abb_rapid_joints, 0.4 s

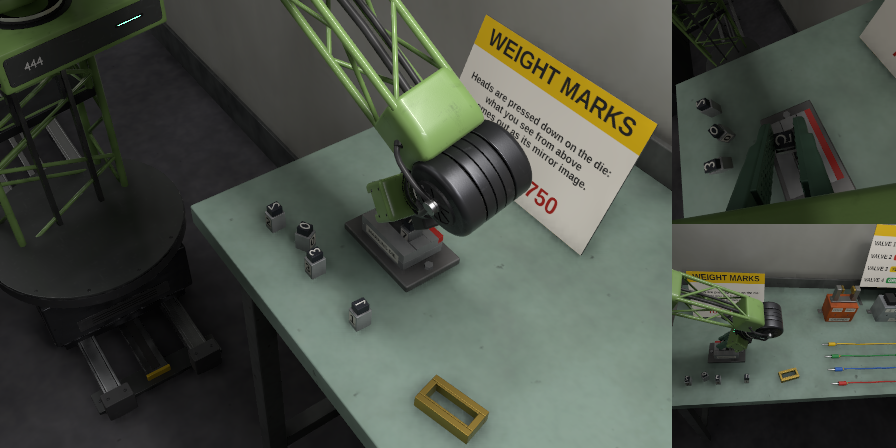R joints 2 58 64 15 100 17, 927 39 79, -64 28 -71, 38 92 2, 21. Torso joints 599. Base. Camera 1375 -518 752, -49 50 -71, 72 70 0
MoveAbsJ [1.6,57.8,64.4,15.4,99.8,17.0], vmax, fine, tool0;
g_MoveTo 21.1;
Set_torso [599.1];
Set_base [0.0,0.0,0.0];

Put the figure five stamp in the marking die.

MoveAbsJ [-0.7,60.0,60.5,8.8,103.7,10.8], vmax, fine, tool0;
g_MoveTo 0.2;
Set_base [0.1,0.1,0.0];
